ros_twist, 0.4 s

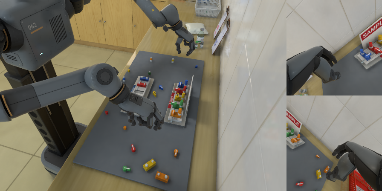R 625 -167 238, 9 -2 -100, 97 24 8, 60, tips 17 9 123, 27 85 125, 6 85 125, -13 40 66. L 607 424 175, 0 0 -100, -100 -9 0, 30, tips 17 -24 123, 26 -70 125, 6 -70 125, -13 -40 67. Base. Camera 786 -546 755, -29 66 -69, 92 40 0

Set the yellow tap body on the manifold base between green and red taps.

right_twist: {linear: {x: -0.049, y: 0.058, z: -0.061}, angular: {x: -0.01, y: 0.04, z: 0.07}}
right_gripper: {position: 0.060}
right_thumb: {thumb_x: 0.000, thumb_y: 0.000, thumb_z: 0.000}
right_index: {index_x: 0.000, index_y: 0.000, index_z: 0.000}
right_middle: {middle_x: 0.000, middle_y: 0.000, middle_z: 0.000}
right_ring: {ring_x: 0.000, ring_y: 0.000, ring_z: 0.000}
left_twist: {linear: {x: 0.000, y: 0.001, z: 0.001}, angular: {x: 0.00, y: 0.00, z: 0.00}}
left_gripper: {position: 0.030}
left_thumb: {thumb_x: 0.000, thumb_y: 0.000, thumb_z: 0.000}
left_index: {index_x: 0.000, index_y: 0.000, index_z: 0.000}
left_middle: {middle_x: 0.000, middle_y: 0.000, middle_z: 0.000}
left_ring: {ring_x: 0.000, ring_y: 0.000, ring_z: 0.000}
cmd_vel: {linear: {x: 0.000, y: 0.000}, angular: {z: 0.000}}
